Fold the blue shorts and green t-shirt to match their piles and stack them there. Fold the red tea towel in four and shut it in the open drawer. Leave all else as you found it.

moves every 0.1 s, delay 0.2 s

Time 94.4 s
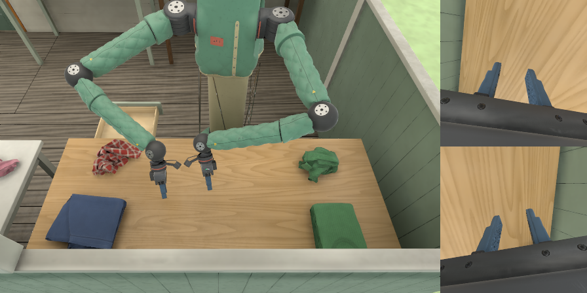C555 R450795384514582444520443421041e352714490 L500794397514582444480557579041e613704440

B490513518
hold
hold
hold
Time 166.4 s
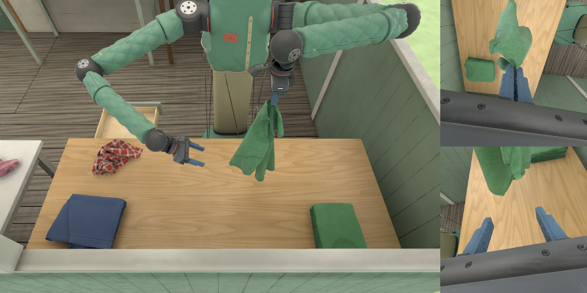C555 R482752409582557502505497400070e351711501 L544673413500600500514500599003e653633477

R502496496500498500500 L502497503500515500500
R502497496500498500500 L502497503500516500500e496506494
R502497496500498500500 L501497503499516500500
R502496496500498499500 L501497503499515500500
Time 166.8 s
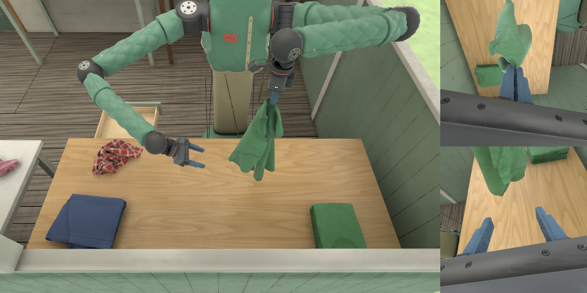C555 R482751407582557505508498400070e353712499 L544672414500600500536500593003e654635476

R502496497 L501498503500515500500
R502496497500498500500 L501498502500515500500
R502496496500498500500 L501498502500515500500e495507493
R503496496501498500500 L501497503500515500500
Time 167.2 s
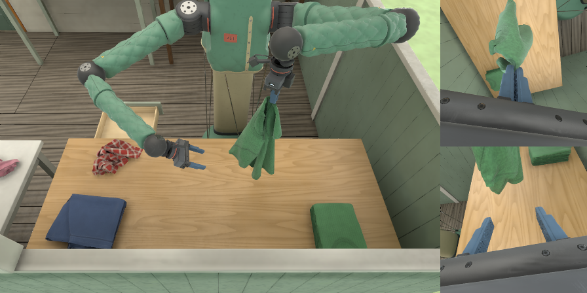C555 R483750405582556508511498401070e355712497 L544672414501600500556500583003e654637475

R503496497501498500500 L502497503500516500500
R503496496500498500500 L502497503500516501500
R502496496500498499500 L501497503500515501500e495506494
R503496497 L501498503500515500500
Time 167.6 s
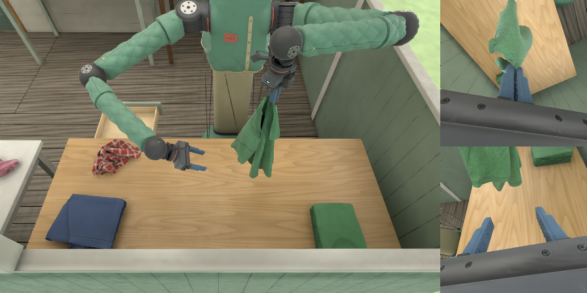C555 R483749402582556511514499401070e357713494 L544671415500600500574500568003e654639474

R502496498500498500500 L501498503500515500500
R502496497500498500500 L501498503500515500500
R503497497500498500500 L501497503500516500500
R503497497500498500500 L501497503500516500500e494505494
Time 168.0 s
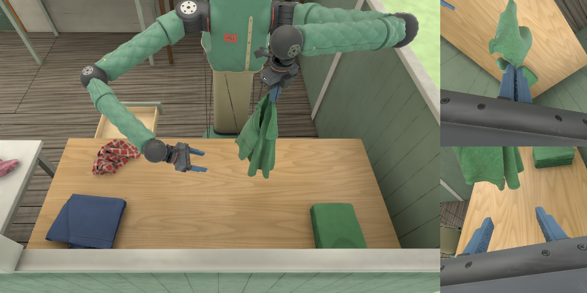C555 R484748401582555513516499401070e358713492 L544671415500600500587500549003e654640474

R503496497e510500488 L502497503500515500500
R503495498500498500500 L501497503500515500500
R503495498500498500500 L501497503500515500500
R503496497500498499500 L501498503500515500500
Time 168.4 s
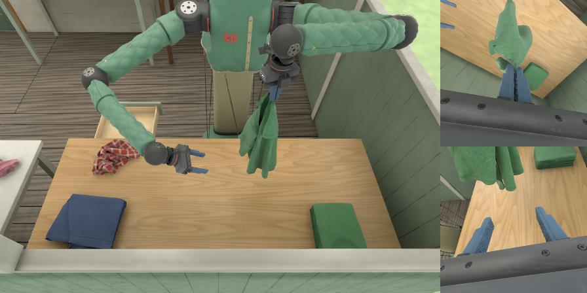C555 R485747399582555516519499402070e360713490 L544670416500600500596500528003e654641473

R503496497500498499500 L501497502500515500500
R503497497500498500500 L501497502500515500500
R504496498500497500500 L502497503500516500500e495505495
R504496498500497500500 L502497503500516500500
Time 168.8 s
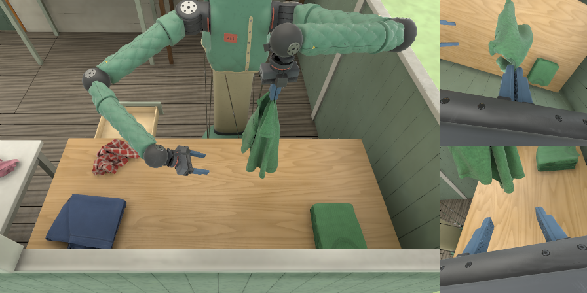C555 R485747397582554518522500402070e362713488 L544670416500600500600500506003e654643472

R504495498500498500500 L501497503500515500500
R503495498500498500500 L501497503500515500500
R504496498500498500500 L501497503500515500500
R504497498500498500500 L501498503500515500500
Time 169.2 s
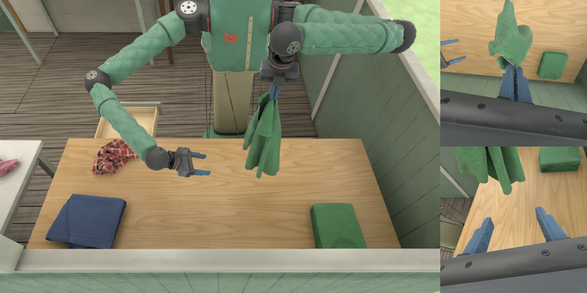C555 R487745396581554522526500403070e364713485 L544669417501600500598499483003e654644471

R504496498500498500500 L501498503500516500500e496506495
R504496498500498500500 L502497503500515500500
R505496498500498500500 L502496503500515500500
R505496498500497500500 L501497503500515501500
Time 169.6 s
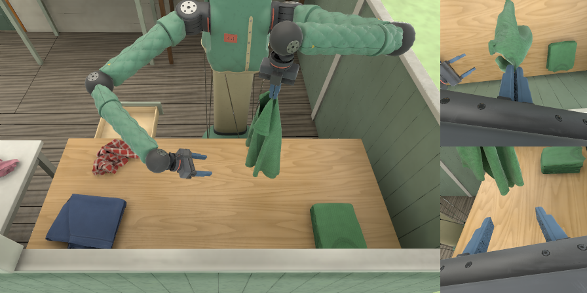C555 R488745394581554524529500404070e367714483 L544669417501600500592499461003e654646471

R505496498500497500500 L501498503500515501500
R505497498500498500500 L501498502500515500500
R505496499500498500500 L501497502500516500500e495505495
R504496499500498500500 L501497503500515500500
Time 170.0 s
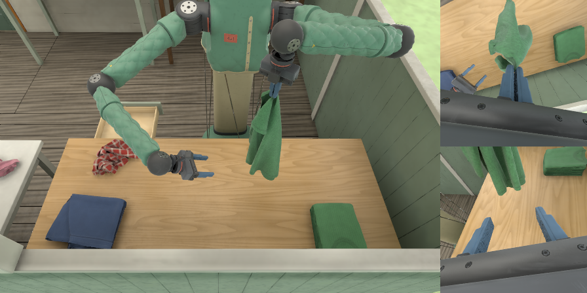C555 R490744393580553527532500405070e369714480 L544668417500600500581500441003e654648470

R503496499500498500500 L502497504500512500500
R503497500 L502498503500508500500
L501498502500505500500
hold
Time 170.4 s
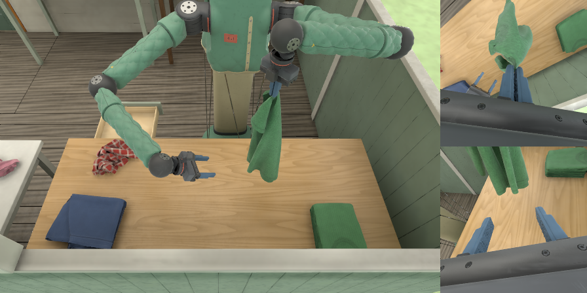C555 R491743392579553530535500406070e371714478 L544668418500600500569500428003e654649470

hold
hold
hold
L502498501
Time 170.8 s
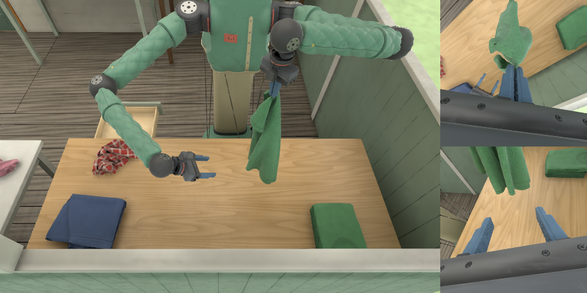C555 R491743392579553530535500406070e371714478 L544668418500600500568500426003e654649469

L503498501
hold
hold
hold
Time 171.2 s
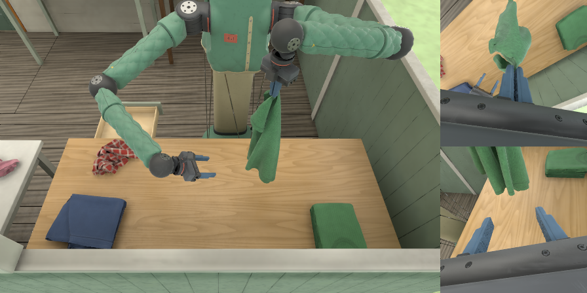C555 R491743392579553530535500406070e371714478 L544668418500600500568500426003e654649470

hold
hold
hold
hold
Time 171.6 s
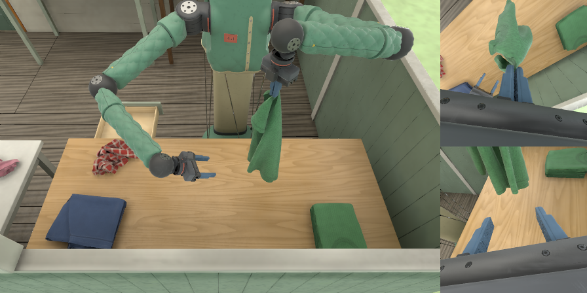C555 R491743392579553530535500406070e371714478 L544668418500600500568500426003e654649470

hold
hold
hold
hold
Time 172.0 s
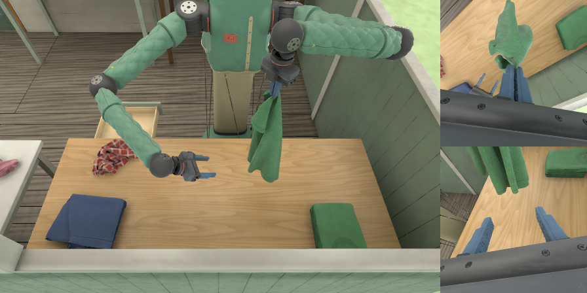C555 R491743392579553530535500406070e371714478 L544668418500600500568500426003e654649470

hold
hold
hold
hold
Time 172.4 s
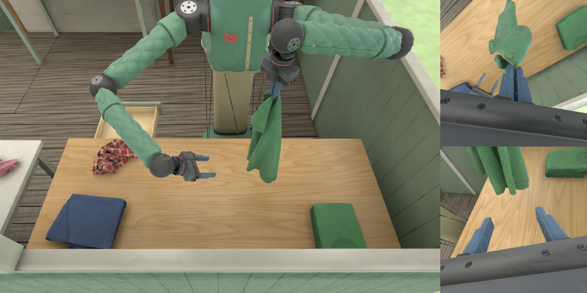C555 R491743392579553530535500406070e371714478 L544668418500600500568500426003e654649470

hold
hold
hold
hold
hold
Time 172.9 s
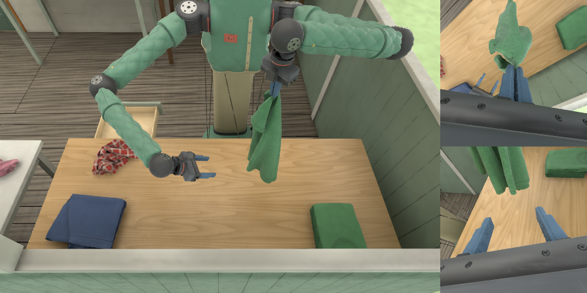C555 R491743392579553530535500406070e371714478 L544668418500600500568500426003e654649470

hold
hold
hold
hold
